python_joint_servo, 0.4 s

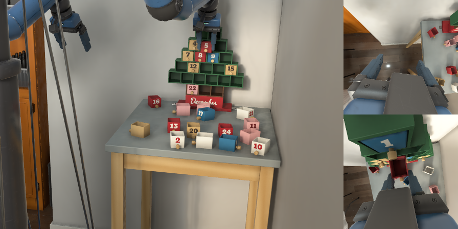R joints 8 39 64 7 -79 -17, 740 -285 1023, 41 7 -91, 16 -99 0, 40. L joints -9 5 114 -2 -88 4, 549 149 1013, 49 -4 -87, -9 -100 0, 94. Torso joints 785. Base. Camera -852 -652 1259, 91 28 -30, 30 -95 4
right.servo_j([0.148, 0.676, 1.124, 0.131, -1.387, -0.305])
right.gripper.move(0.040)
left.servo_j([-0.156, 0.079, 1.981, -0.032, -1.543, 0.064])
left.gripper.move(0.094)
torso.move(0.785)
base.move(0.000, 0.000, 0.000)

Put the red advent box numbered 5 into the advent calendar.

right.servo_j([0.133, 0.793, 0.909, 0.128, -1.287, -0.303])
right.gripper.move(0.034)
left.servo_j([-0.155, 0.078, 1.982, -0.031, -1.543, 0.064])
